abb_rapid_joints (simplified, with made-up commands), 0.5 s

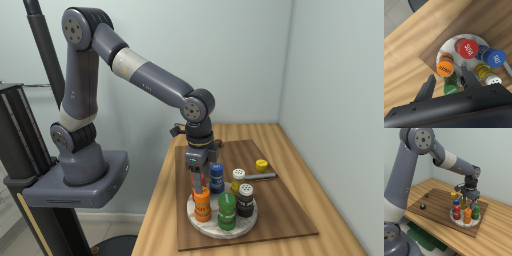R joints 17 35 82 0 62 -2, 511 -141 160, 1 -1 -100, 26 97 0, 61. Torso joints 571. Base. Camera 550 -625 556, -11 90 -43, 99 9 -6
MoveAbsJ [17.4,34.6,82.4,-0.2,62.0,-2.4], v10, fine, tool0;
g_MoveTo 61.4;
Set_torso [571.1];
Set_base [0.0,0.0,0.0];

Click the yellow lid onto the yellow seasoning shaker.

MoveAbsJ [7.5,40.2,72.1,-0.2,67.0,7.5], v200, fine, tool0;
Set_base [-0.1,-0.1,0.0];
